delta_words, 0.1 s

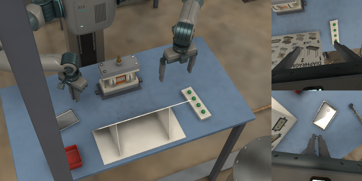R -235 1397 973, 0 100 1, -83 -1 55, 12. L 218 1229 995, 0 100 0, 92 0 39, 128. Base. Camera 2420, 3 81 59, 100 -3 0

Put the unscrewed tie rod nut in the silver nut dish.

R left 49 down 41 near 32 cw 14 close 5 L right 0 B500500500
